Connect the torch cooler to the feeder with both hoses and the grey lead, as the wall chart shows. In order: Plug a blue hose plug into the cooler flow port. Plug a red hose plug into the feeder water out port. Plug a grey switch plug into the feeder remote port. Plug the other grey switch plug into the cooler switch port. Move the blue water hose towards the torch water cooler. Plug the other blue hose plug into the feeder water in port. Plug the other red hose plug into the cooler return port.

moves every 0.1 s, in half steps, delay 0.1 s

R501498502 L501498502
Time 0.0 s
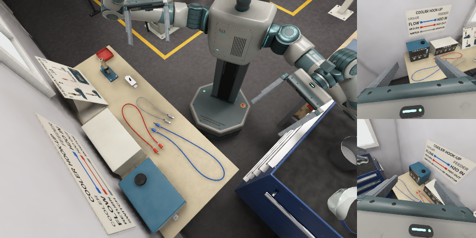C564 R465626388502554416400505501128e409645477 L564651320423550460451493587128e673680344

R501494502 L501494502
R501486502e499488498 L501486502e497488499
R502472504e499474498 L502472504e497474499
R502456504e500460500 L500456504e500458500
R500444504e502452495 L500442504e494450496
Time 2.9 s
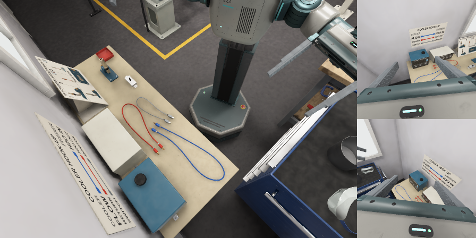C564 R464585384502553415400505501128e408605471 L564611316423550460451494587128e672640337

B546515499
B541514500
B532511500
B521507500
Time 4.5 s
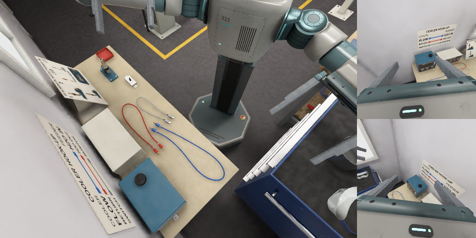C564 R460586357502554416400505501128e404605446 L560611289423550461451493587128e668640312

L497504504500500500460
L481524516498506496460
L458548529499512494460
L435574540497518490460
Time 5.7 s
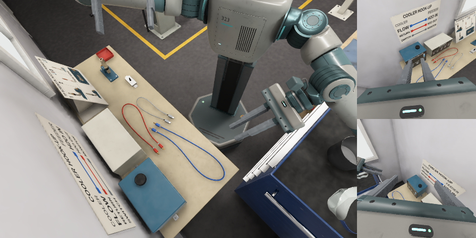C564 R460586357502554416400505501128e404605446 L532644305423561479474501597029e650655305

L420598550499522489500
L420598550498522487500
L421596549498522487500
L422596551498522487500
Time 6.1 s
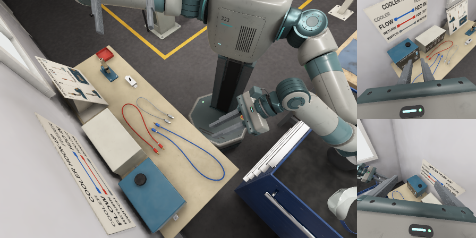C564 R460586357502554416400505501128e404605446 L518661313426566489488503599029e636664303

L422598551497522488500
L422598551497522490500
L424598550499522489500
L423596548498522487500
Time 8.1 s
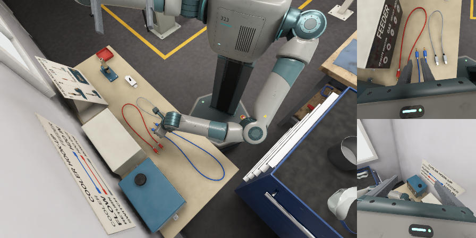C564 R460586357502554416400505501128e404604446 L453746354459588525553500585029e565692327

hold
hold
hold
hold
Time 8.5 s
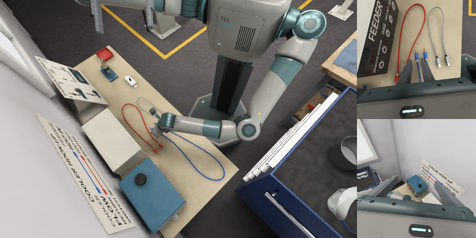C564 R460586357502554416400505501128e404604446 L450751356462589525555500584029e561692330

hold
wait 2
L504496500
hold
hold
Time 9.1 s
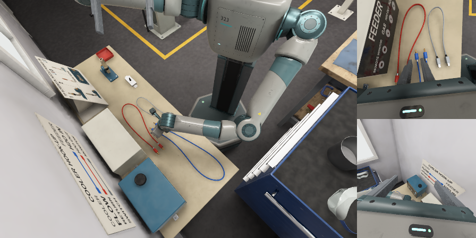C564 R460586357502554416400505501128e404604446 L450751356462589525555500584029e561692330

L503496501
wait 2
L491524509
L481552516
L474572524
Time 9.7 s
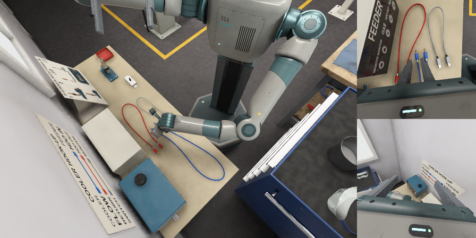C564 R460586357502554416400505501128e404604446 L450753356462589525555500584029e561692330

L471570523
L477556518
L486536511
L494518505
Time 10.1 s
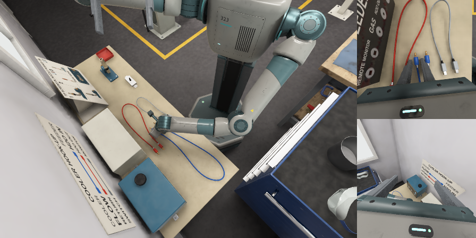C564 R460586357502554416400505501128e404604446 L445765359462589526555499584029e556696337

L500506504
hold
hold
hold
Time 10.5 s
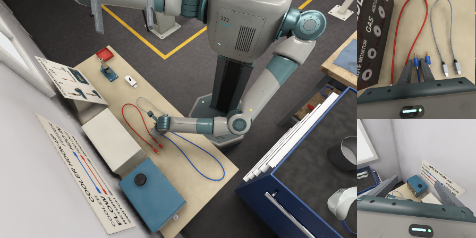C564 R460586357502554416400505501128e404604446 L444766360462589525555500584029e555697339

L503498501500500500471
hold
hold
hold
hold
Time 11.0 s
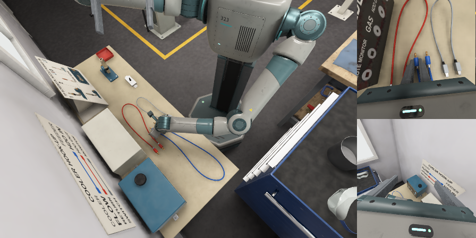C564 R460586357502554416400505501128e404604446 L444766360462589525555500584015e555697339

hold
L517474490
L533454477500496500500
L558440454500484500500
L577442439500470500500
L592448424500460500500
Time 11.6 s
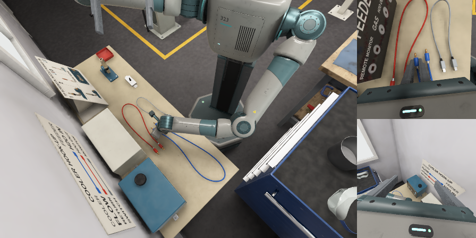C564 R460586357502554416400505501128e404604446 L448761357461589524552500585015e560696334

L597458420501456502500
L600466416500454500500
L599472415500454500500
L600476412500454500500
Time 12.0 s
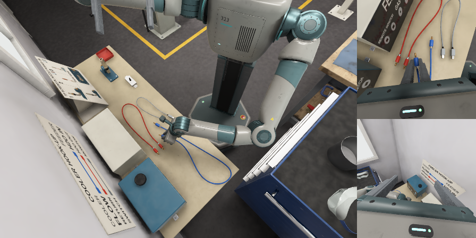C564 R460586357502554416400505501128e404604446 L464753343456589513529500596015e579696324

L599480410500454500500
L599484406500452500500
L596486405500452500500
L592488400500454500500
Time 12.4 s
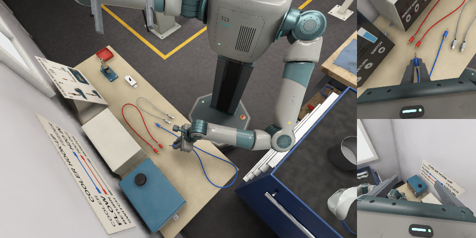C564 R460586357502554416400505501128e404605446 L480750327454589500502500600015e596697319

L587490396500454500500
L575494388500454500500
L560498380500452500500
L537504374500452500500
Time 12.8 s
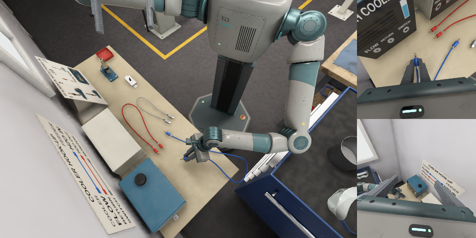C564 R460586357502554416400505501128e404605446 L495748308455588488474500597015e610697317

L514510371498454501500
L488518379498456501500
L472524396497458499500
L466524421497464499500
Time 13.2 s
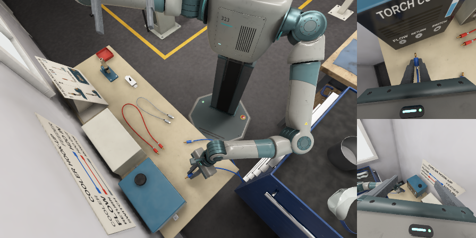C564 R460586357502554416400505501128e404605446 L498750287460589477449499586015e609696316

L470520448497472499500
L481512474
hold
hold
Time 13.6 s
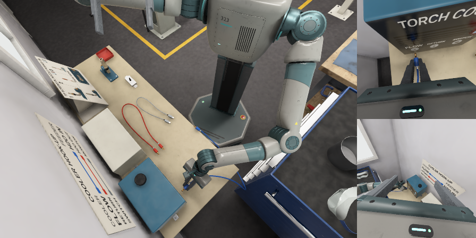C564 R460586357502554416400505501128e404605446 L493754275465589470434500575015e599696318

hold
hold
hold
hold
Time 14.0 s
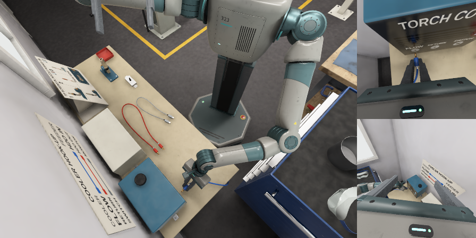C564 R460586357502554416400505501128e404605446 L492754275466589469434501575015e598696318

hold
L501498502
hold
hold
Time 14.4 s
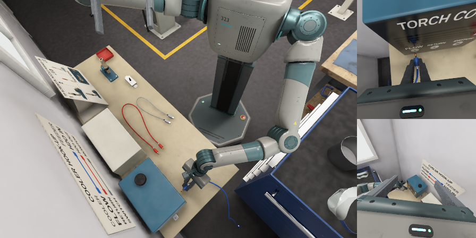C564 R460586357502554416400505501128e404605446 L492754275465589469434500575015e598696318

hold
hold
hold
hold
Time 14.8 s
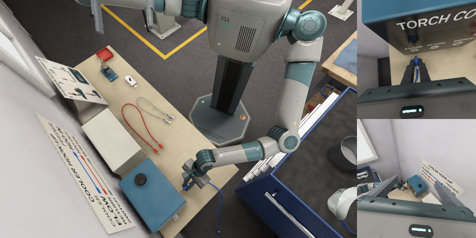C564 R460586357502554416400505501128e404605446 L492754275465589469434500575015e598696318

L499498498501498502500
L495498494
L487498486
L480498481
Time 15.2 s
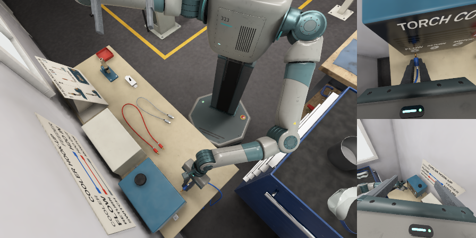C564 R460586357502554416400505501128e404605446 L492754275465589469434500575015e597696318

L476498478498498501500
L476496478
L476496478
L479496479
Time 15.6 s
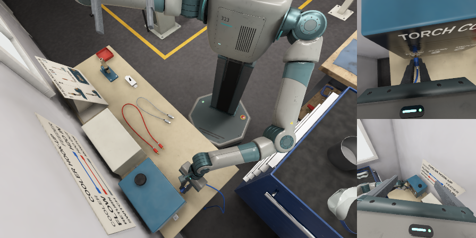C564 R460586357502554416400505501128e404605446 L488755272466589469433500574015e593695318

L479496479
L483496484
L498496496
L507496505
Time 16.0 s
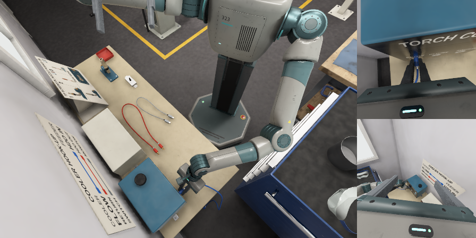C564 R461586357502553416400505501128e404605446 L487755270467589470433500574015e589694318

L510496506
L508496507499500503500
hold
hold
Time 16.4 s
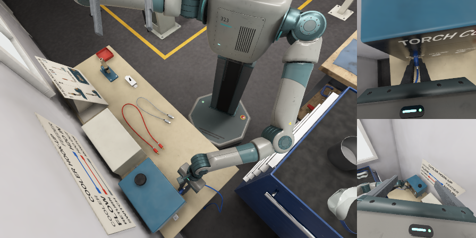C564 R459586356502554416400505501128e404605446 L487755270465588469433500574015e592695318

hold
hold
hold
hold
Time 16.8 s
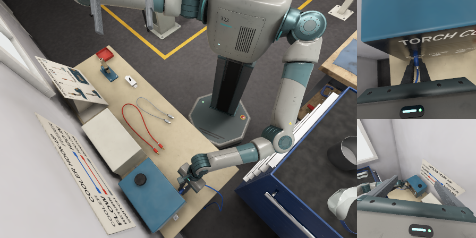C564 R460586357502554416400505501128e404604446 L487755271465588469433500574015e592695318

hold
hold
hold
hold
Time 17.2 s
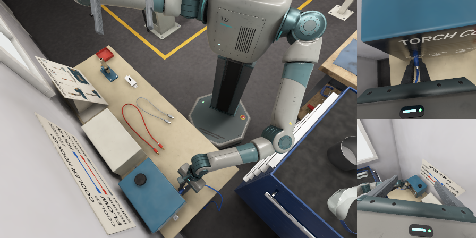C564 R460586357502554416400505501128e404604446 L487755271465588469433500574015e592695318

hold
hold
hold
hold
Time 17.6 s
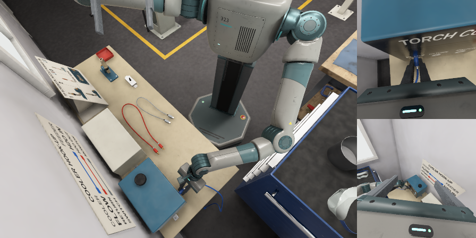C564 R460586357502554416400505501128e404604446 L487755271465588469433500574015e592695318

hold
hold
hold
L508494507500500500513
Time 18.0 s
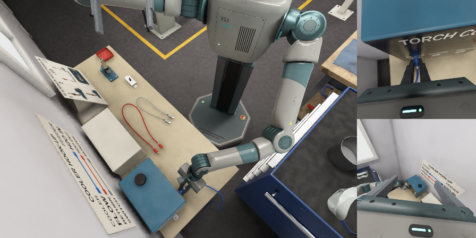C564 R460586357502554416400505501128e404604446 L487755271465588469433500574015e592695318

hold
hold
hold
R501512497501498502460 L505492502
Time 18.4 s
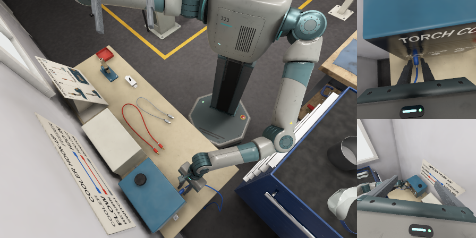C564 R460586357502553416400505501128e404604446 L488754271465588468433500574028e593695318

R498544492504494505460 L517468507
R497580488508490507460 L532444511
R498608486511488510460 L546432507
R497622484512486512460 L551438495
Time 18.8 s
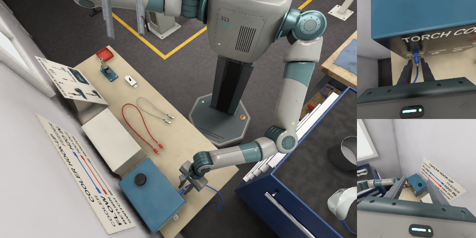C564 R459592356503555417400503498070e403608447 L490750272465588468433500574028e596694317

R497630484515484513478 L554452478
R494632483515484513500e488562521 L554470465
R494634483515484513500 L548486461
R492632484514484511500 L539496466
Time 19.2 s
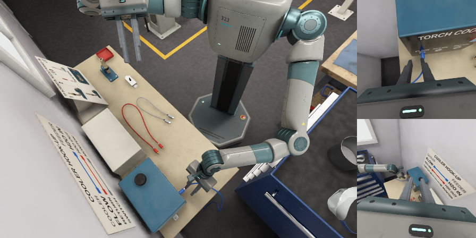C564 R458614353506562422401496489026e400619450 L498741269465588468433500574028e604691313

R494632483514484511500 L524498480
R492632484514484511500
R494632483513484514500
R492632484513486514500e500548500
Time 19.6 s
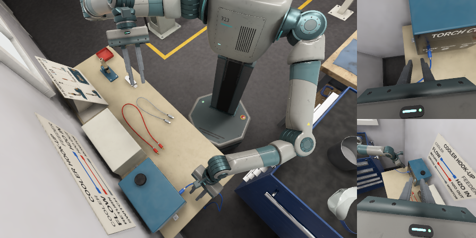C564 R456638349509569428403491479026e399629453 L503741265465588469433500574028e607690312

R492630484513486514500
R492630484514486511500 L503498501
R492632484514484511500
R491632482514484511500
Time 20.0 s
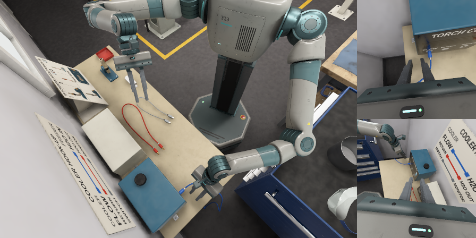C564 R454661346510576435406486470026e399638453 L503741265465588469433500574028e607689312

R491632482513484514500
R493630481513484514500e505544478
R494630483513484514500
R492630484513486514500 L503498501
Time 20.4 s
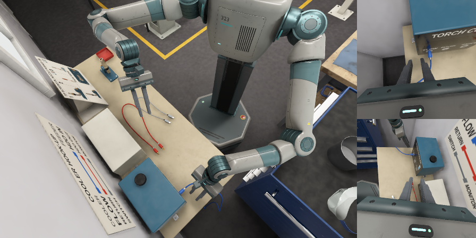C564 R452684343511581443410483459026e400647451 L503741265465588469433500574028e607689312

R492630484513486514500
R492630484513486514500
R491630482514484511500
R493630481514484511500
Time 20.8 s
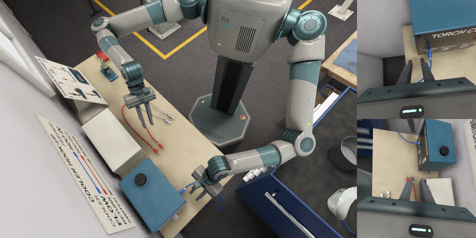C564 R450707340509587451416480450026e402655446 L503741265465588469433500574028e607690312

R493630481513484514500e520548455
R493628481513486514500e522546454
R493624481512486512500e525544450
R493612481511488510500
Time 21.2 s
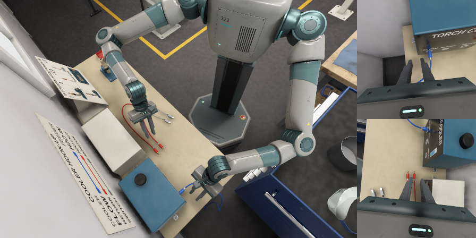C564 R449730336507591459423480440026e405663439 L503741265465588469433500574028e607690312

R497592484509490509500
R498562487506492508500
R501532493
R502512499
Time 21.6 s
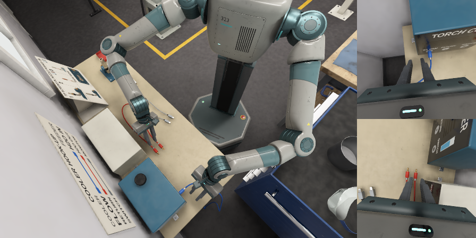C564 R448747333505594466428480434026e409670432 L503741265465588469433500574028e607690312

hold
hold
hold
hold
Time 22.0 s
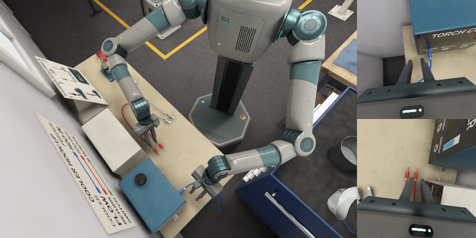C564 R448749333505594466429479433026e409671432 L503741265465588469433500574028e607690312

hold
hold
R504494503
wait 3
R500528496496500497500
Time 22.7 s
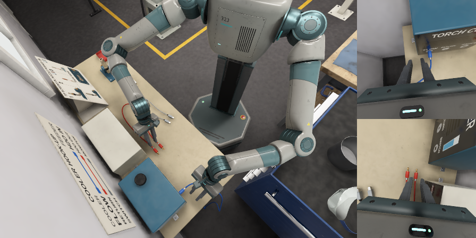C564 R448748333505594466429479433026e409670432 L503741265465588469433500574028e607690312

R500558491494498496500
R503580483492498493500
R507578477489496492500
R508560476492498493500
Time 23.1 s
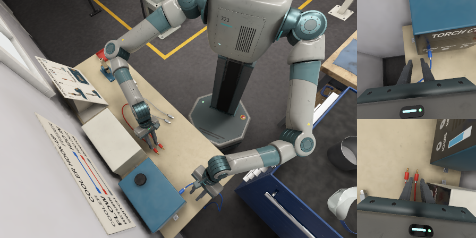C564 R448758331508593463429479433026e411675432 L503741265465588469433500574028e607690312

R507538483
R505518493
hold
R503500501
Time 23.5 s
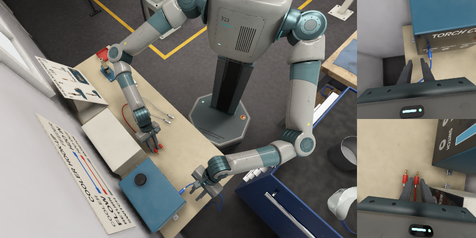C564 R448765328510591461429479433026e413679431 L503741265465588469433500574028e607690312

hold
R503498501500500500474
hold
hold
hold
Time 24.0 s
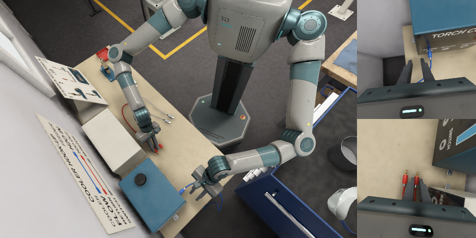C564 R449765328510591461429479433015e413680431 L503741265465588469433500574028e607690312

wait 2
R499470512
R493444523500502500500
R488424535499516498500
R487420542500530496500
R484422545499542494500e477468540
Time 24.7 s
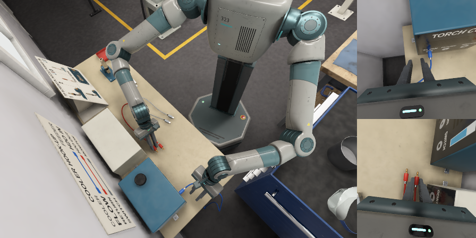C564 R447758331509591460427479435015e411676435 L503741265465588469433500574028e607690312

R482424546501546493500
R481424549501546493500
R480426552501546493500
R478430555501546493500
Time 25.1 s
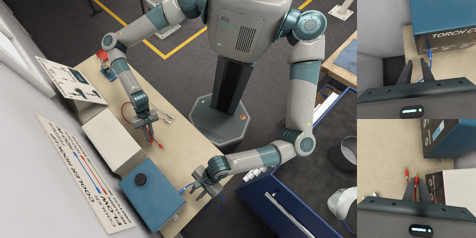C564 R444745338503591459412483456015e407671443 L503741265465588469433500574028e607690312

R476432556501546493500
R473438560501546493500
R469444564501546493500
R462454569502548495500
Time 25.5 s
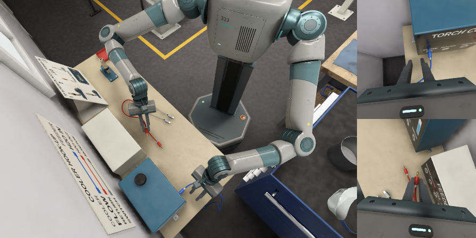C564 R440734348495591459403487482015e404666451 L503741265465588469433500574028e607690312

R457468572502548495500
R452488570501546493500
R445510566501546493500
R442530559501546493500
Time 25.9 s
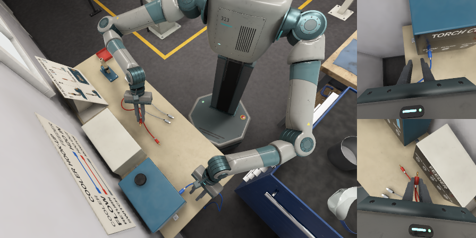C564 R433728360488592462401491510015e403662461 L503741265465588469433500574028e607690312

R443544552502546495500e500494538
R442554541502546495500
R443558534500548496500
R444562527499548494500
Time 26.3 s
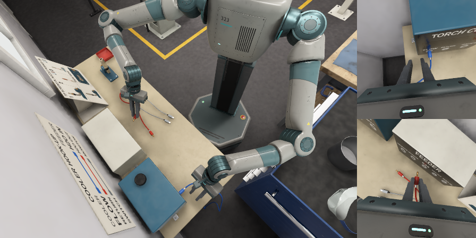C564 R423735369482592467407495536015e403660470 L503741265465588469433500574028e607690312

R446564522499546494500
R447562514502544495500
R449558505502542495500
R456548497500536496500
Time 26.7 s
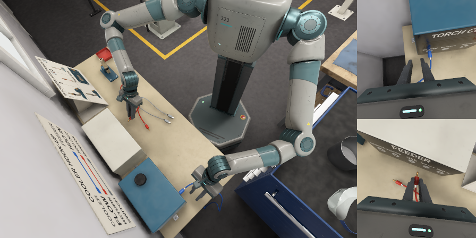C564 R413746373477593472421498561015e404664471 L503741265465588469433500574028e607690312

R464536491499526498500
R481520493500516500500
hold
R500498500
